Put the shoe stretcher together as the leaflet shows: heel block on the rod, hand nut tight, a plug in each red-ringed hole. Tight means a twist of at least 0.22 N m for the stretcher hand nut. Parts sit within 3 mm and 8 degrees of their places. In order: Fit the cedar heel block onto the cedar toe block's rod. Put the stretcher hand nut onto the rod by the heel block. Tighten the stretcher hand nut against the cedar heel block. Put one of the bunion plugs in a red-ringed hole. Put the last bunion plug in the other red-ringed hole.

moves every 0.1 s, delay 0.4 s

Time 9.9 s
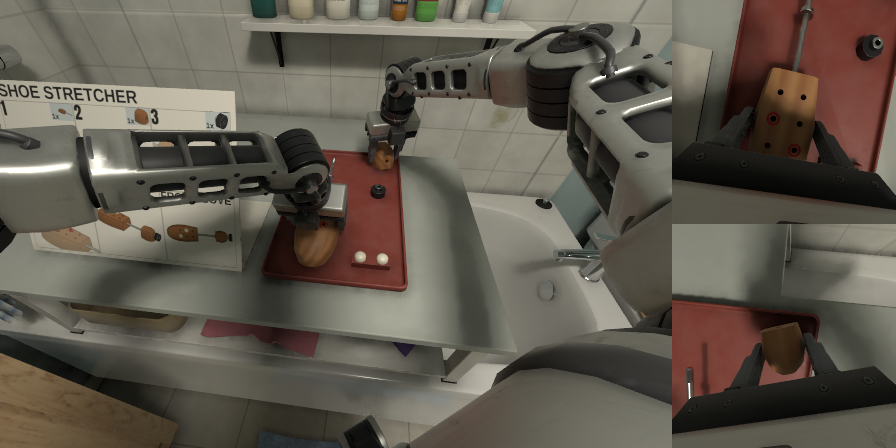C547 R531599404495597525598500520054e565526329 L492597344506592540599501485081e433528281 E474546

R500500500503446486500 L505499486500519500500
R499500500503445486500 L503499492500512500500
R500500500503445486500
R501500500503445486500
R501500500503445485500
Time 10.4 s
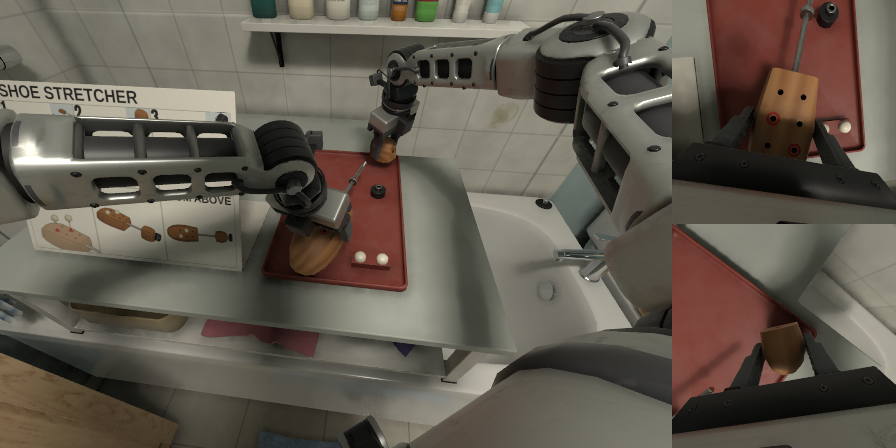C547 R531595405495597525568484572054e566524328 L495592334518591537589501455081e426524279 E474546

R500500500503445485500
R499499498502447487500
R499499490495462493500
R497498481488479498500
R495497476485487501500
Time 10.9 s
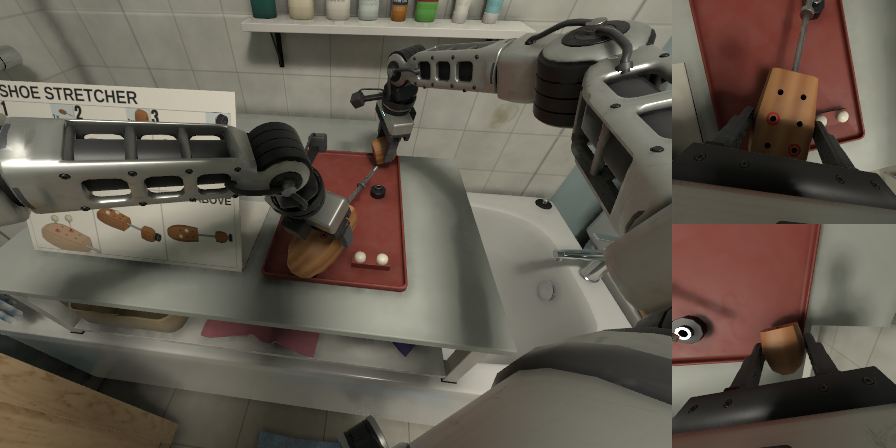C547 R531595405495597525470474592054e567526328 L496592333520591535586501449081e424524279 E474546

R495496474485488502500
R496497476485488502500
R497497480485489503500
R497498484484489503500
R498498487485489503500
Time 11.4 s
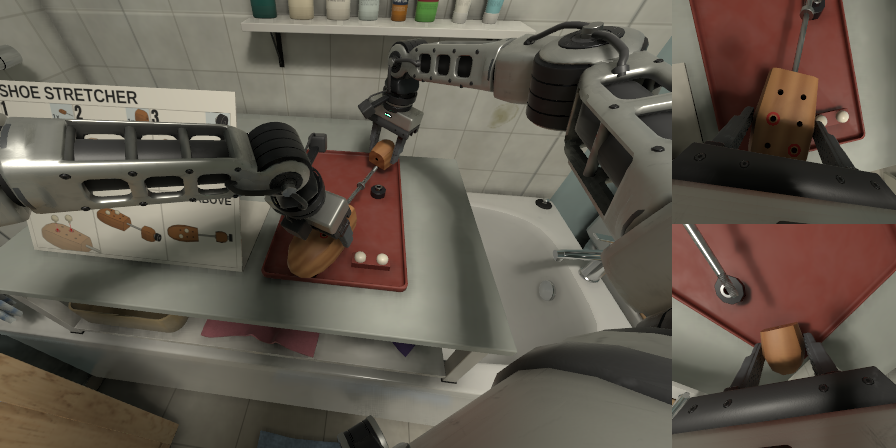C547 R530594397491599507426489566054e566527328 L496592333520591535586501449081e424524279 E474546

R498498492491493502500
hold
R501500500
hold
hold
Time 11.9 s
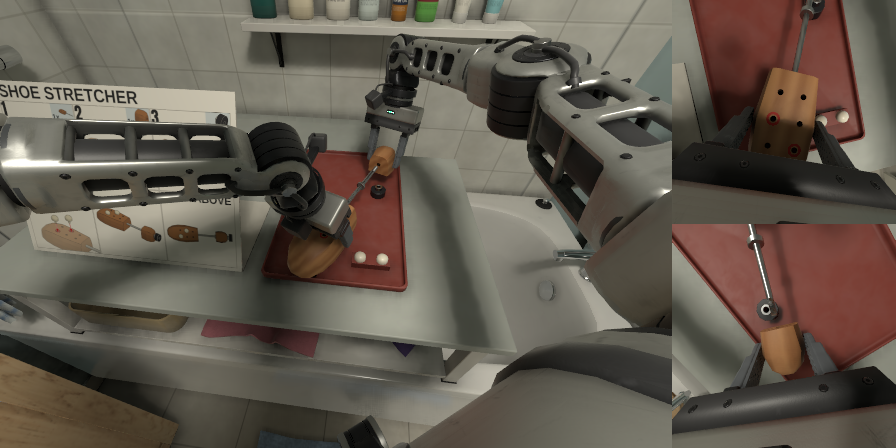C547 R528592388487597481415499552054e556530330 L496592333520591535586501449081e424524279 E474546

R498500497501500500500
R496500494501500501500
R496499493501500501500
R496499494
R497499494
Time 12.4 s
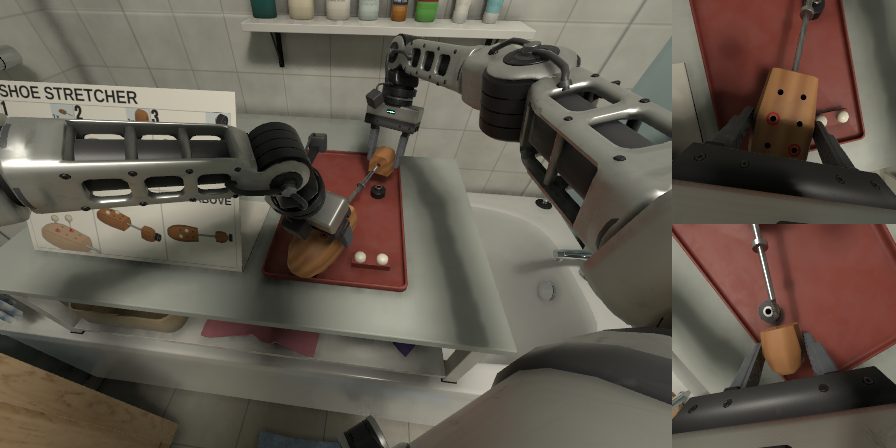C547 R528592387487597478414500551054e554531330 L496592333520591535586501449081e424524279 E474546

R497500493
R492500488e510494498
R488500481e514492497
R485499475e518490495
R483500471e519493494
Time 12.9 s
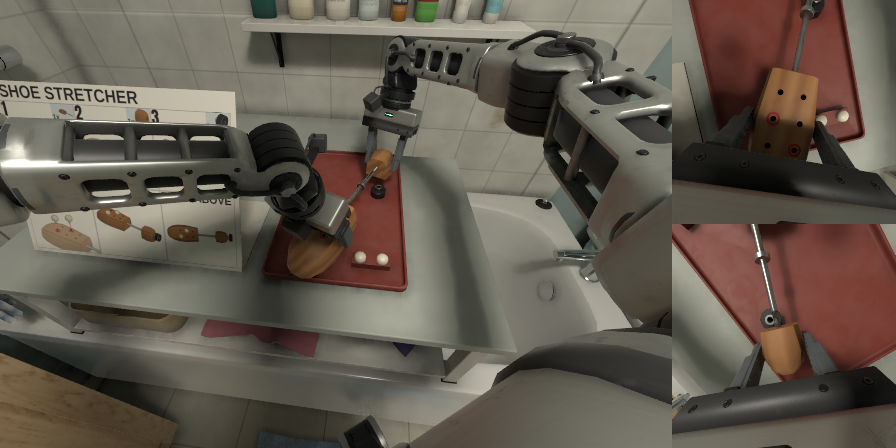C547 R527592385487597480414499551054e561529330 L496592332520591535586501449081e424524278 E474546

R484500473
R486500477
R493499487
R496499493
hold
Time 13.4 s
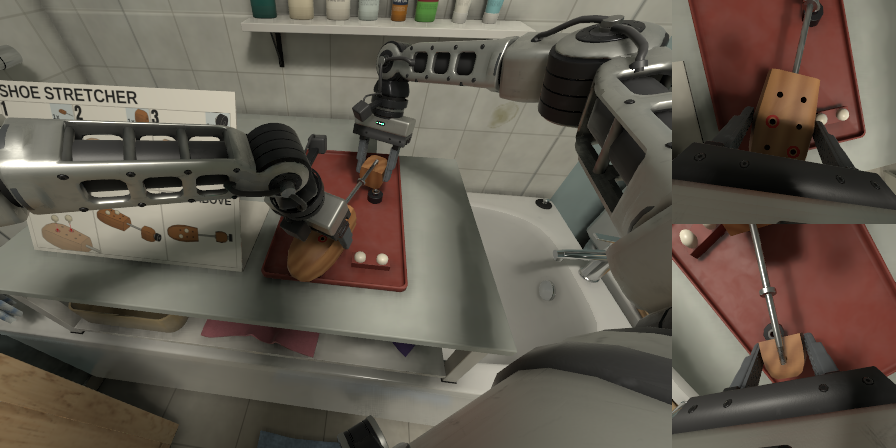C547 R521592375487597480414499551055e568525328 L496592332520592535586501448081e424524278 E474546

hold
hold
R493500511500499500500 L495500510499499500500
R486500523500497500500 L490500521499497500500
R483503529500497499500 L487503527499497500500
R484506529500497499500 L487506527500497500500
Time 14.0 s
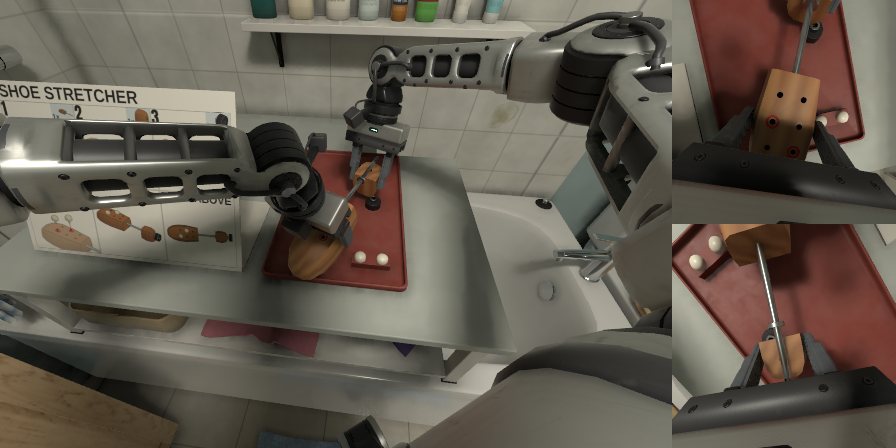C547 R517592369486597479414499551054e571525327 L496591333520591536586501449081e424524278 E474546

R488513521 L491513519
R494523509501499500500 L496522508500498500500
R499523502 L500522501
R501515500 L500514500
R500516500 L500512500
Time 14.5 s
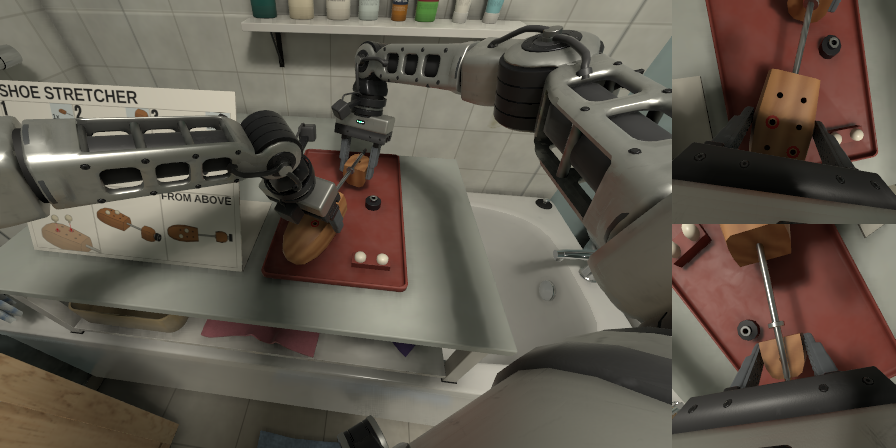C547 R511593379488597478412500547054e554529330 L491593343519591536588500452081e426527279 E474546

hold
hold
R500508500 L500505500499500501500
R500501500 L500498500
R500498500 L500493500500500500500
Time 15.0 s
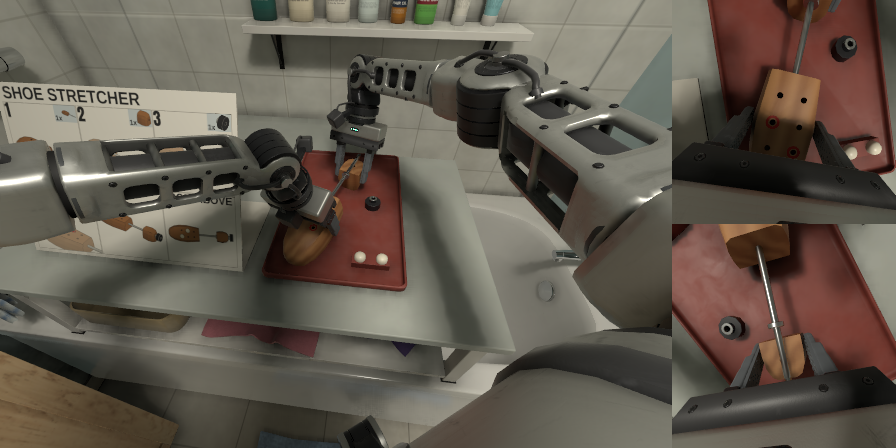C546 R509598383487597479412499547054e547534331 L490599346519591537589500453081e427531281 E474546

R501497501 L499488498500500500500
R503495506 L494485488497500502500
R505495510502500500500 L489485479493500503500
R505497511507500497500 L487487475491500504500
R506499512512500493500 L489488478492500504500
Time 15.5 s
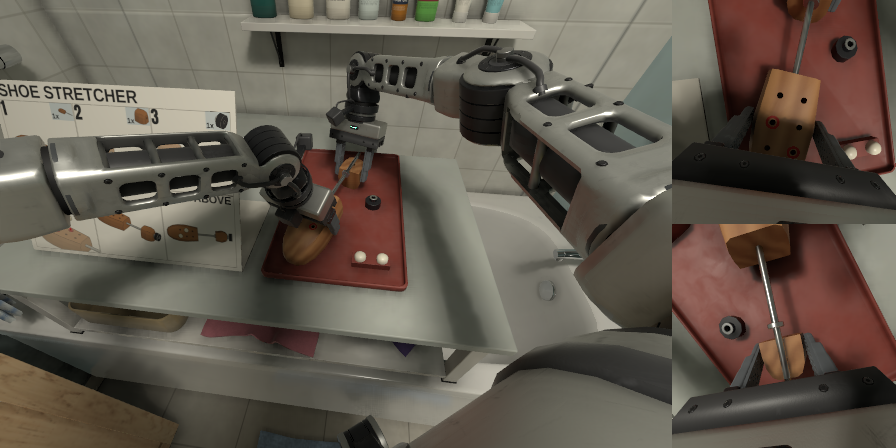C547 R509598382488597478411500546054e548532330 L490598345519591537589501454081e426530279 E474546

R507499514515500492500 L494493486495500502500
R508500515515499492500 L497499495
R508501517515499492500 L500504499
R508501518515500492500 L500504500
R508501517516500492500e504489499 L500502500
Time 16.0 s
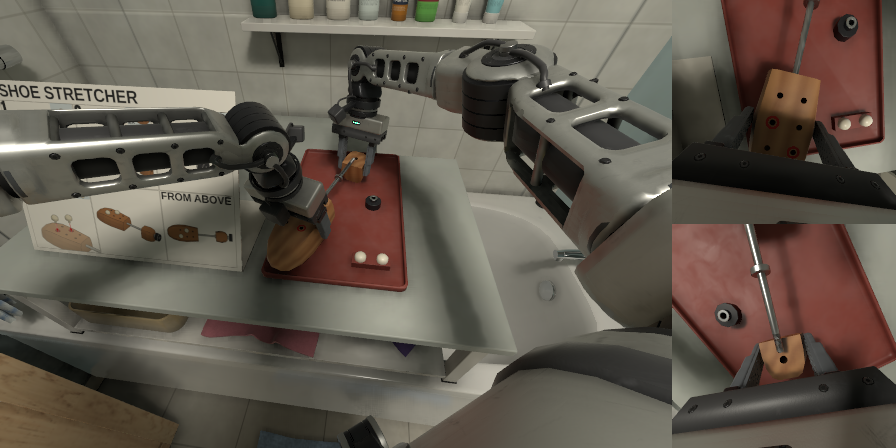C547 R512596387493599487411499546054e549530330 L486591336514595527589500454081e422524278 E474546

R507502514515500492500
R504504507509500495500
R501506501
R498505495
R496504492
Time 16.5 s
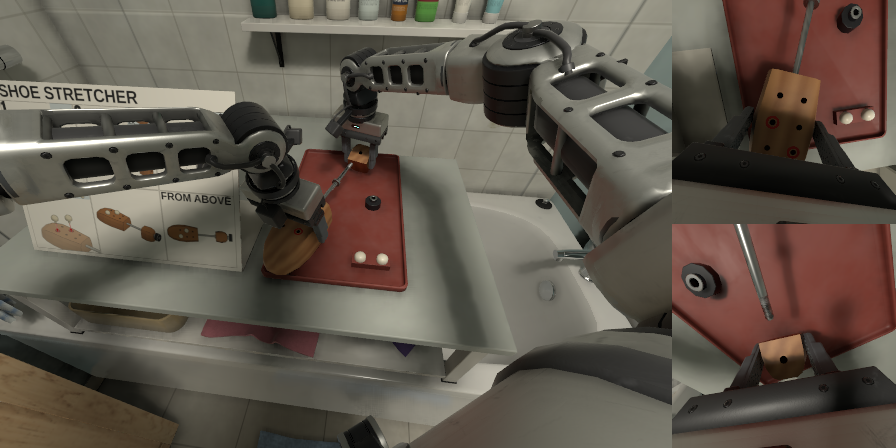C547 R515597394506599512411500546054e553525330 L485592335514596525589500454081e421524278 E474546

R496506491
R496508491
R496510490 L500500500
R495512490
R496512492
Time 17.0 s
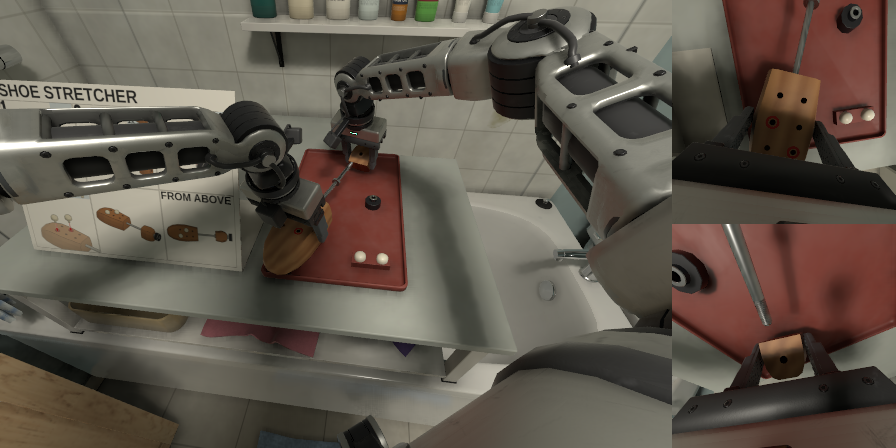C547 R516598396512596524411500545054e554524330 L485591335514596525589500454081e421524278 E474546

R497512495
hold
R499507500
R500505500
hold
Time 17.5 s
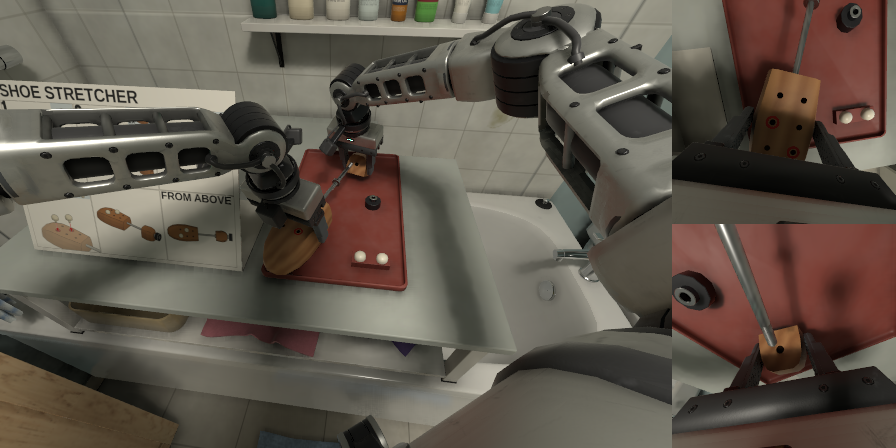C546 R515600393513596524411500546054e554523330 L485592335514596526589500454081e421524278 E474546

R500504500499499501512
hold
R500504500
R500501500500500500500
hold
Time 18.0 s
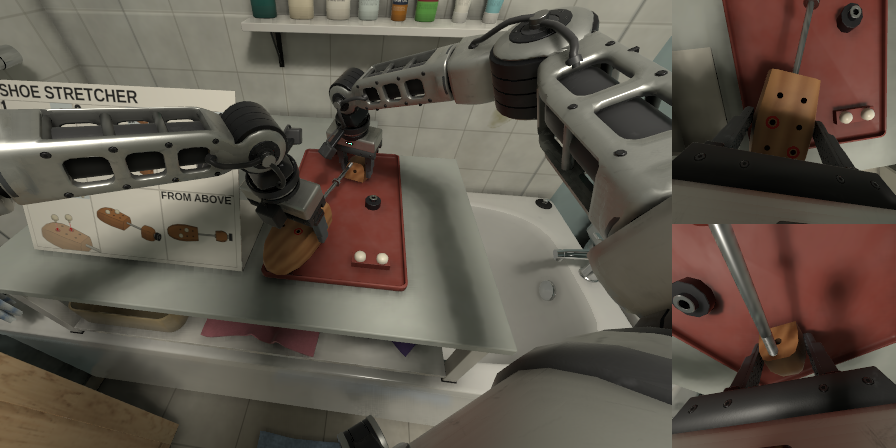C546 R514601392512596524411500546054e554524330 L485591335514596526589500454081e421524278 E474546

R500502501500495500500
R500504502500490500500
R500504501500492500500
R500502500
R500501500
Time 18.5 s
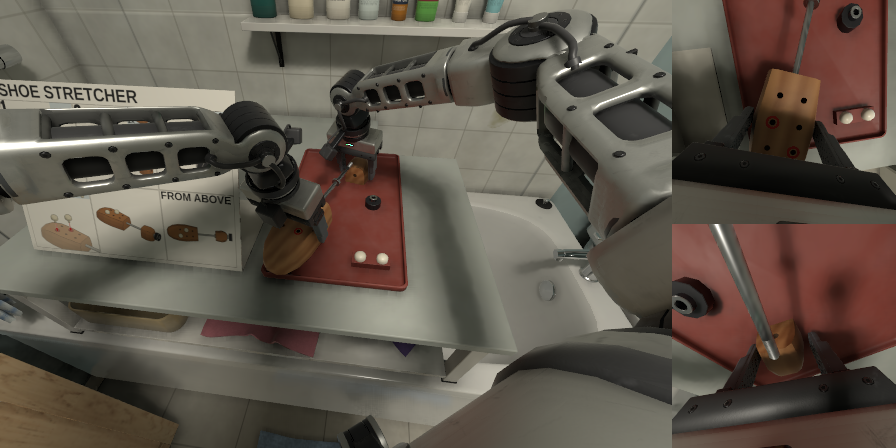C547 R514602392512597523411500545066e554524330 L485591335514596525589500454081e421524278 E474546

hold
hold
hold
R501499499500499500500
R502499499500498500500
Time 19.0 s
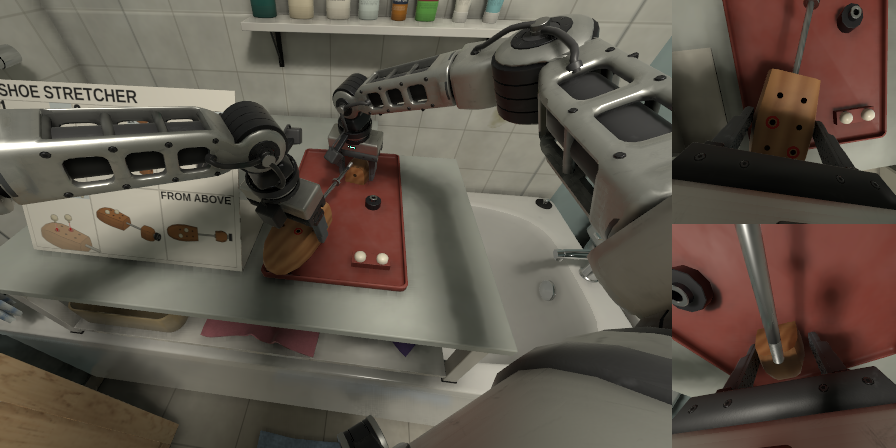C547 R514604392510597524407500536066e556525330 L485592335514596525589500454081e421524278 E474546

hold
hold
hold
R500499500500500500460
R500499500500500500460
R500500500500500500490
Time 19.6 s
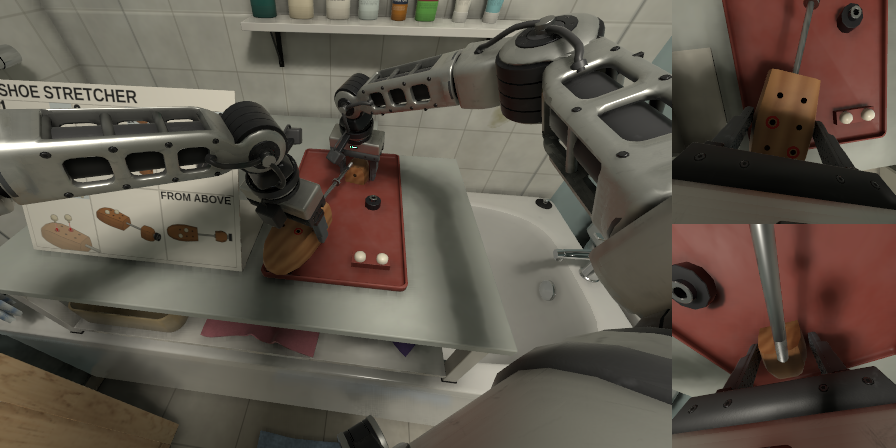C547 R515604392509597524406500535066e556525330 L485592335514596525589500454081e421524278 E474546

R500500500500500500490
R500500500500500500490
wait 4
R500494499
R500488499500501500500
R500481499500503500500
R499479499500506500500
R498481498500508500500
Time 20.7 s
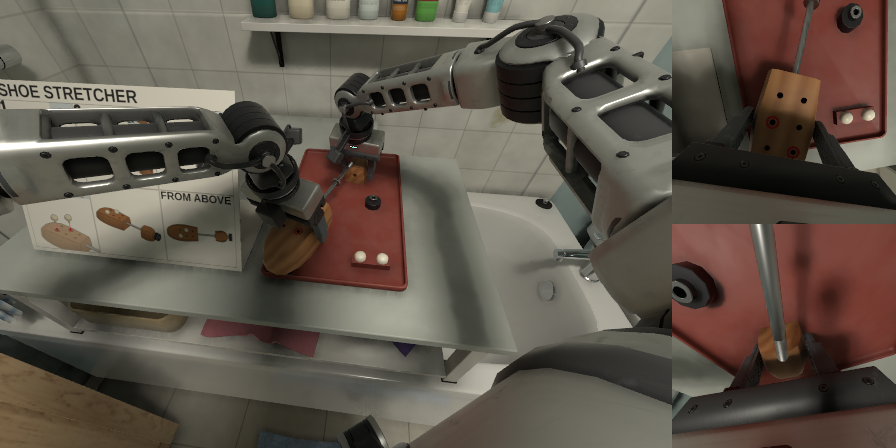C547 R515604392509597524406500535054e556525330 L485592335514596525589500454081e421524278 E474546

R498487498500508500500
R499493499
R500498500
hold
hold
